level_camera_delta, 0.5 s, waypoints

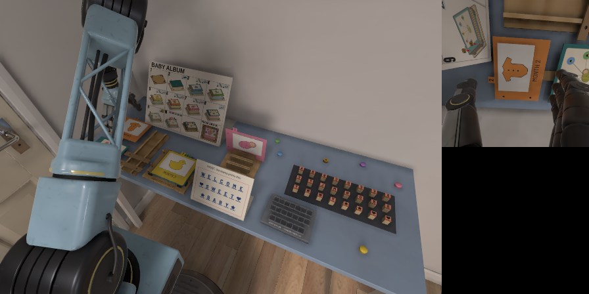R -476 668 833, 0 100 -1, -42 -1 -91, 152, tips 0 -91 176, 30 90 178, 0 89 178, -30 89 178. Base. Camera 1540, -3 73 68, 100 4 0

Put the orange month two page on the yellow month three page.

R489541504499499501500t500500499i500500500m500501500r500500500 B500500500
